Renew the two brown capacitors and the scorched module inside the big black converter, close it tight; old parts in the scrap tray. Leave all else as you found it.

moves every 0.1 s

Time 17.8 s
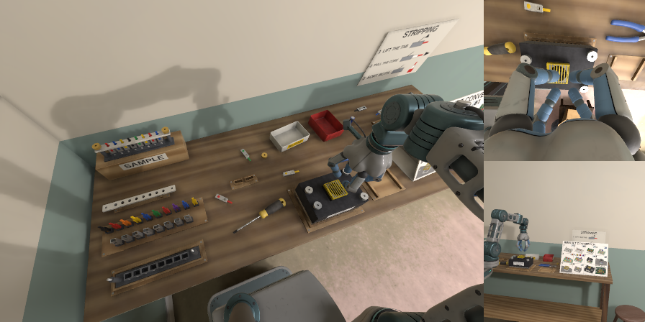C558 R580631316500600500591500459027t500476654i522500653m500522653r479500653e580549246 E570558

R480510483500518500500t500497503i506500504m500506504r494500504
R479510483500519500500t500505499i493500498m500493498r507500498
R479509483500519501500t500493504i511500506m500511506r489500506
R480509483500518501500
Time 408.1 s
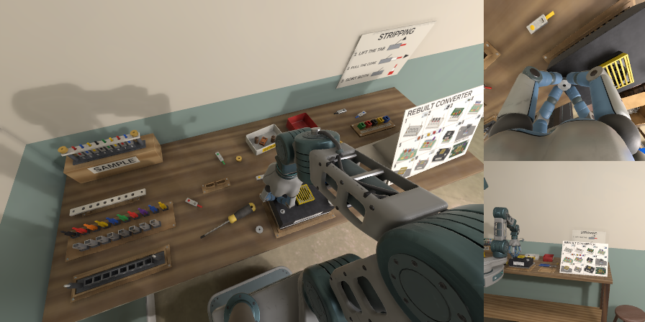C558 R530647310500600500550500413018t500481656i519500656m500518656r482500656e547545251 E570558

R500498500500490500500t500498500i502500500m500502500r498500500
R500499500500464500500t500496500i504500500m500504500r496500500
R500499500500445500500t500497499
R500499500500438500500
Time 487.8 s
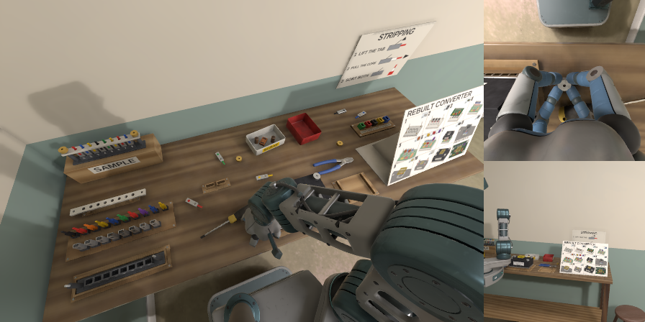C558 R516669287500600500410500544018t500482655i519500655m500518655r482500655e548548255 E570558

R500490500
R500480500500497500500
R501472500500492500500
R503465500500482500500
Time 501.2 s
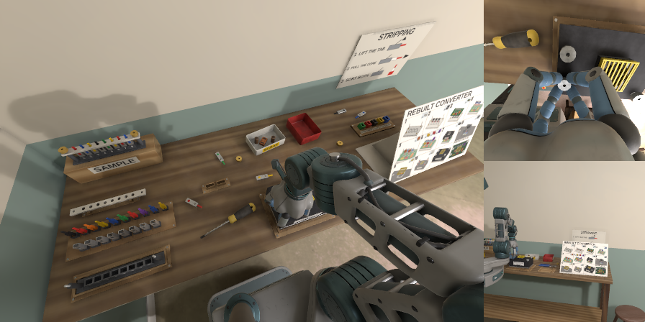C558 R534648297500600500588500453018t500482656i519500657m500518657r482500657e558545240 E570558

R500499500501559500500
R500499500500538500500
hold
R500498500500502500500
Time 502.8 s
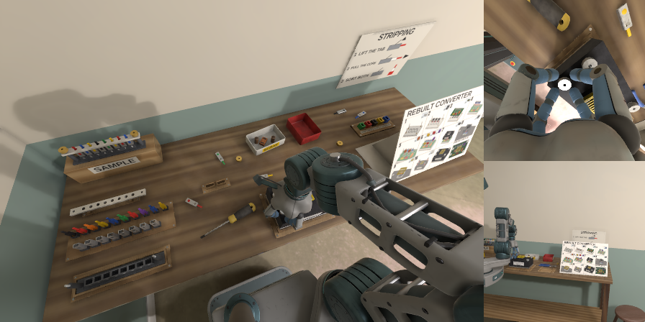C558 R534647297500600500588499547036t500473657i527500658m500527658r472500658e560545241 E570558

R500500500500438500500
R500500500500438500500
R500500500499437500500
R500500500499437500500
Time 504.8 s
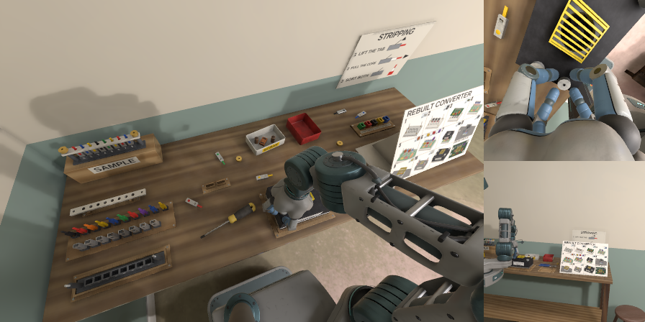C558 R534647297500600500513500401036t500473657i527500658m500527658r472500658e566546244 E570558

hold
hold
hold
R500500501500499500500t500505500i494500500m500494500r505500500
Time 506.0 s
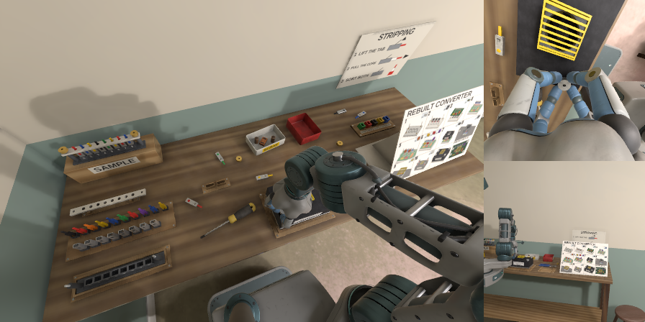C558 R534647297500600500474500404019t500481657i519500658m500519658r481500657e566546243 E570558

R500500500500562500500t500524485i463500474m500462474r535500475
R500499500500562500500i464500475r534500477
R500499500500563500500m500464475
R499499500500563500500t500522487
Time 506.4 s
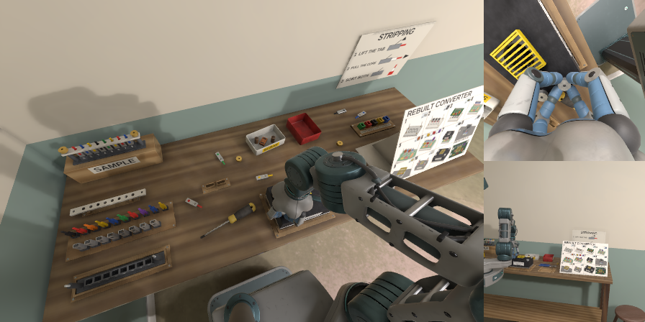C558 R534647297500600500408500461018t500482657i518500657m500519658r481500657e566545243 E570558

R499499500500563500500
R499499500500562500500
R500499501500562500500
R500499501500562500500
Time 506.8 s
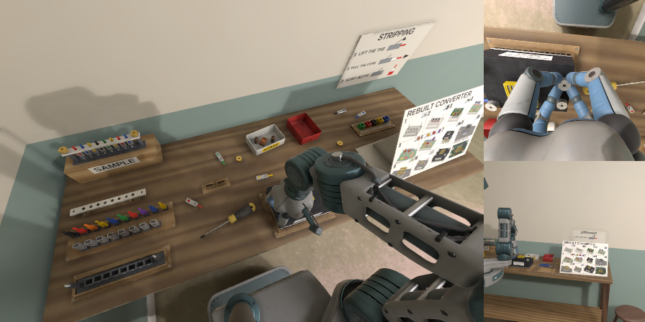C558 R534647297500600500412500547018t500482657i518500657m500519657r482500657e565545243 E570558

R500499501500563500500
R500499501500563500500
R500499501500563500500
R500499501500562500500
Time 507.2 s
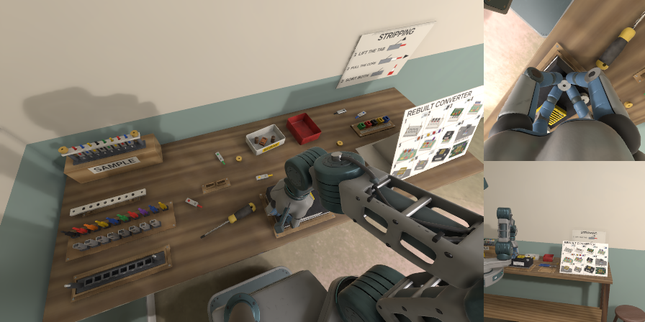C558 R534648297500600500482500598018t500482657i518500657m500518657r481500657e564545243 E570558

R500499501500562500500
R500499501500563500500
R500499500500563500500
R500499500500563500500
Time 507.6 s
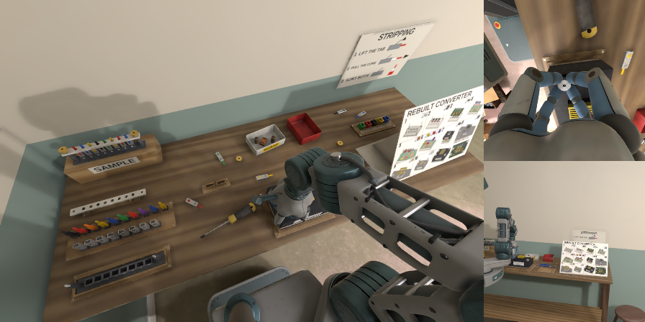C558 R534648297500600500566500575018t500482657i518500657m500519657r481500657e562545242 E570558

R500499500500562500500
R500499500500562500500
R500499500500563500500
R500499500500563500500
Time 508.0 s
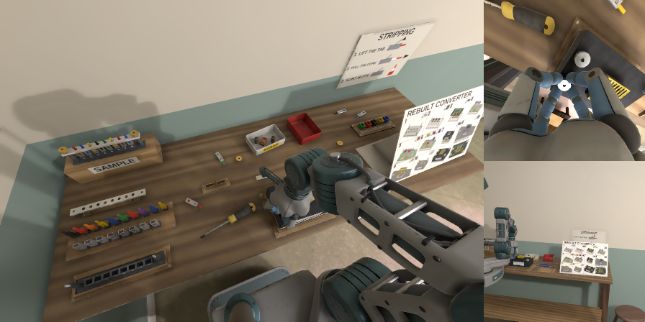C558 R534648297500600500600500507018t500482657i518500657m500519657r481500657e560545241 E570558

R500499500500562500500
R500499500500562500500
R500499500500558500500
R500499500500538500500
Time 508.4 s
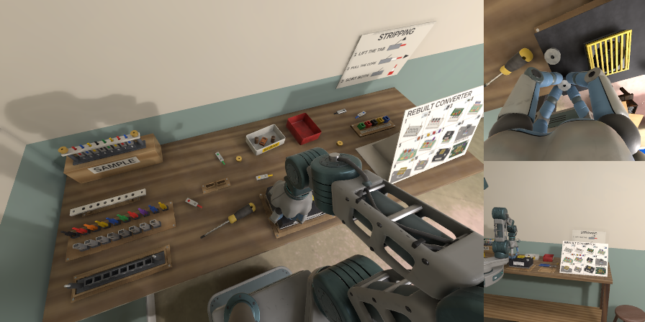C558 R534648297500600500563500423018t500482657i518500657m500519657r481500657e556545239 E570558

R500499500500515500500
Rt500520489i467501478m500467478r531501480
Rt500515492i474501484m500473484r524501485
Ri474501485r524501486
Ri474501484r525501486
Ri474501484r525501486
R500498500
hold
Ri474501484r525501485
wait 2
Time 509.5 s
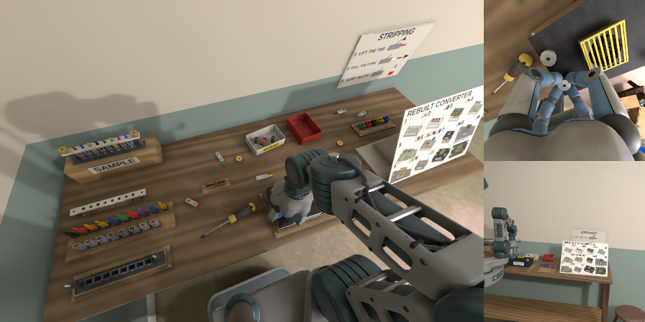C558 R534647297500600500559500419018t500482657i518500657m500519658r481500657e555545239 E570558

R500498500500502500500t500508496i486501493m500486493r513501493
R500498500500500500500t500499500i501500500m500499500r500500501
R500498500500478500500t500498500i502500500m500502500r498500500
R500498500500453500500t500496500i504500500m500504500r496500500
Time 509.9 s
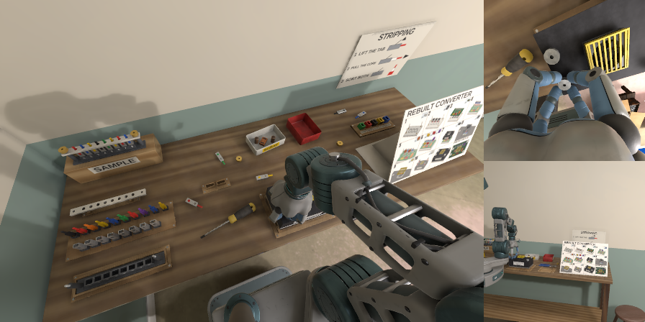C558 R534647297500600500574500432023t500480657i521500658m500521658r479500658e556545239 E570558

R500499500500440500500t500493500i508500499m500508499r493500499
R500500500500438500500t500492500m500508499r492500499
R500500500500438500500t500496501i505500500m500505500r496500500
R500500500500438501500t500499500m500501500
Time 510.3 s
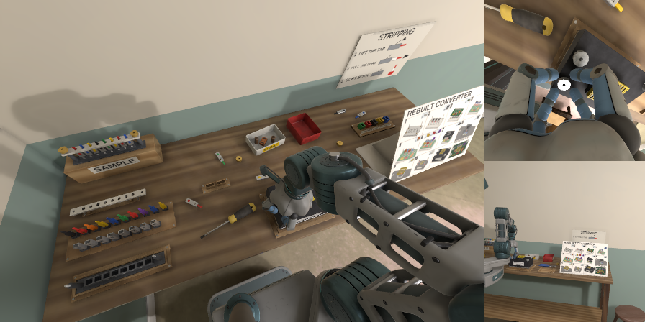C558 R534647297501600500599499515038t500472657i527500657m500528658r472500657e559545241 E570558

R500500499500438501500
R501500499500438500500
R500500500500437500500
R500500500500437500500
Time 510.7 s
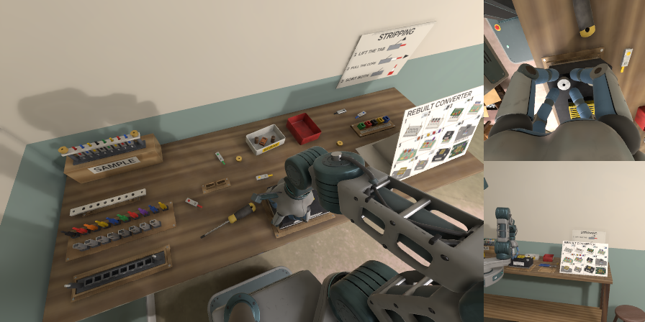C558 R534647297500600500550500587036t500473657i528500658m500528658r472500657e562545242 E570558

R500500500500438500500
R500500500500438500500
R500500500500438500500
R500500500500438500500
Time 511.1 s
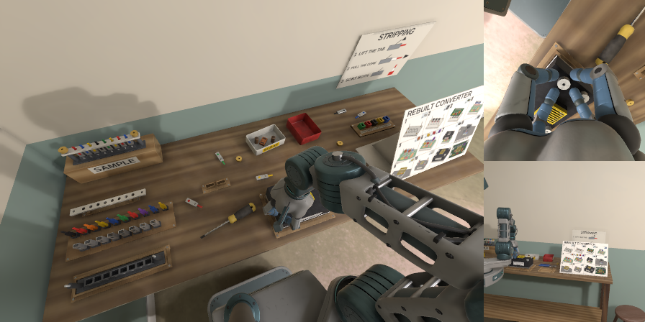C558 R534647297500600500464500593036t500473657i528500658m500528658r472500657e564545242 E570558

R500499500500437500500
R500499500500437500500
R500500500500438500500
R500500499500438500500
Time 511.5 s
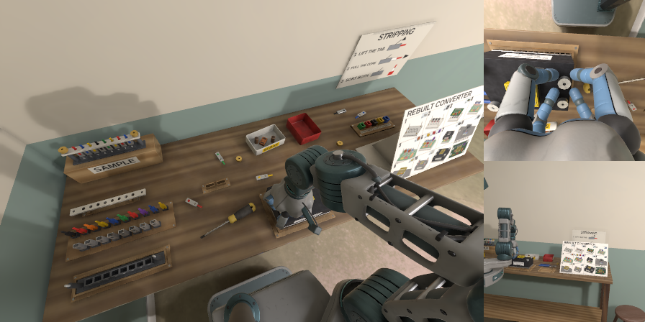C558 R534647297500600500404500530036t500473657i528500658m500528658r472500657e565545243 E570558

R500500499500438500500
R500500500501438500500
R500500500501437500500
R500500500500437500500
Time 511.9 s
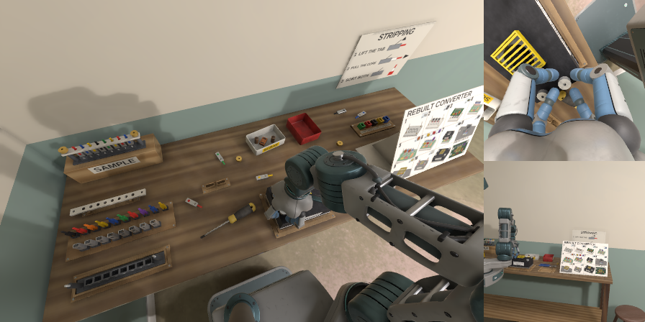C558 R534647297500600500418500443036t500473657i528500658m500528658r472500657e566545243 E570558

R500500500500438500500
R500500500500438500500
R500500500501438500500
R500499500501442500500
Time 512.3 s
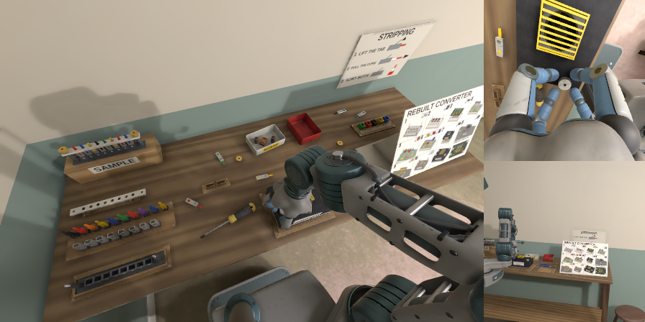C558 R534647297500600500481500402036t500473657i528500658m500528658r472500657e566546244 E570558

R500499500500462500500
R501500500500485500500
hold
hold
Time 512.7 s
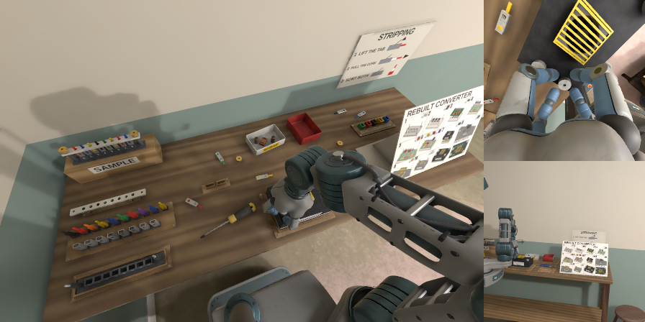C558 R534647297500600500515500401036t500473657i528500658m500528658r472500657e566546244 E570558

hold
hold
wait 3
R500501499500498500500t500504500i495500500m500495500r505500500
R500502499500496500500
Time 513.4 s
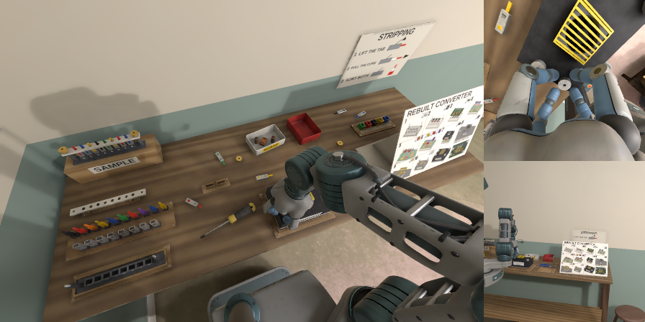C558 R534647297500600500517500401032t500475657i526500658m500526658r474500657e566546244 E570558

Rt500504500i495500500m500495500r505500500
Rt500504500i495500500m500495500r505500500
Rt500504500i495500500m500495500r505500500
R500500500500504500500t500504500i495500500m500495500r505500500
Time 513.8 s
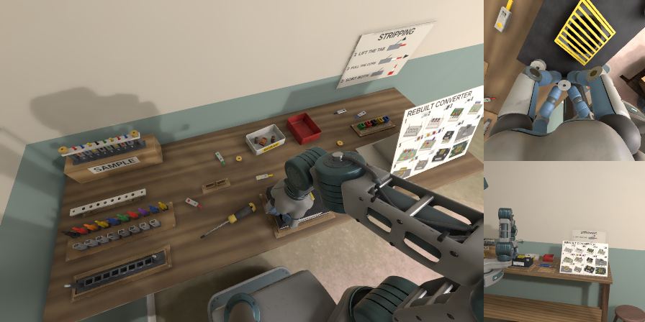C558 R534647297500600500518500402023t500479657i521500658m500521658r479500658e566546244 E570558

R500500500500525500500i494500500m500499500r501500500
R500501500500548500500t500504498i492500496m500492496r508500496
R500501500500560500500t500513493i479500488m500478488r522500488
R500501500500562500500t500521488i468500478m500466478r534500478
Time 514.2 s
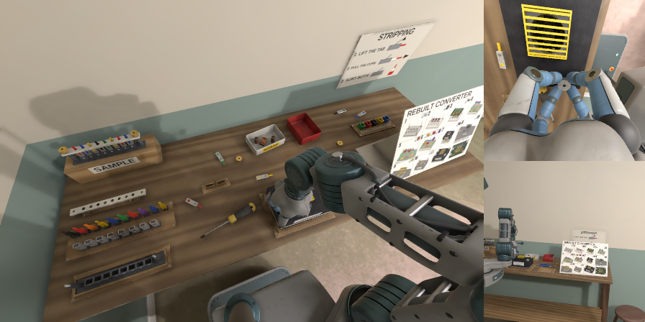C558 R534648297500600500453500412019t500481657i518500657m500519657r481500657e566546244 E570558

R500500500500563500500t500522487i466500476m500465476r536500476
R500500500500563500500r535500476
R500500500500563500500
R500500500500562500500
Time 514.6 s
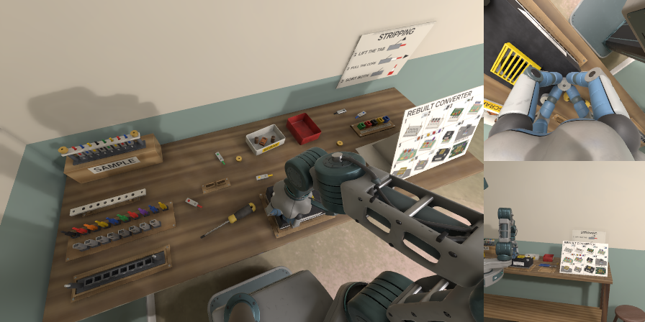C558 R534648297500600500402500482018t500482656i518500657m500518657r481500657e566545243 E570558

R500500500500562500500
R500499500500563500500
R500499500499563500500
R500500500499563500500
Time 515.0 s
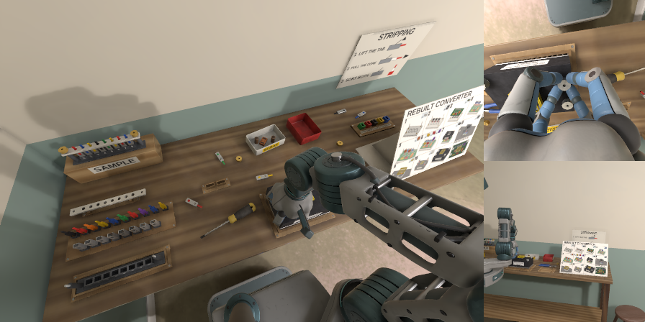C558 R534648297500600500425500566018t500482656i518500657m500518657r482500657e565545243 E570558

R500500500500562500500
R500499500500562500500
R500499500500563500500
R500499500500563500500
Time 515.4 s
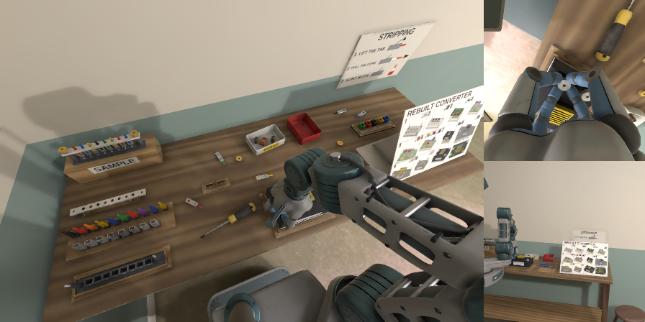C558 R534648297500600500505500600018t500482656i518500657m500518657r481500657e564545243 E570558

R500499500500563500500
R500499500500562500500
R500499500500562500500
R500499500500563500500
